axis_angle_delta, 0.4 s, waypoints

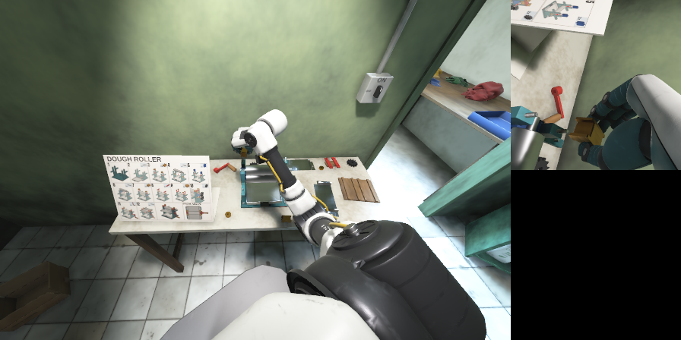R 520 -308 262, 32 -29 -90, 70 71 2, 18, tips 16 31 125, 21 64 127, 3 65 127, -12 77 122, -27 79 109. Base. Head -34 47. Camera 57 -49 720, 56 -38 -73, -56 -83 0

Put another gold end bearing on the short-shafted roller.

position: -0.4 1.7 -4.1; rotation: -0.39 -0.44 0.81 12.2; gripper: 0.3; thumb: -0.1 1.6 -0.5; index: 0.0 -0.9 -0.2; middle: 0.1 -0.9 -0.3; ring: 0.0 0.0 0.0; little: 0.0 0.0 0.0
base: 0.0 0.0 0.0
head: 0.2 -0.1
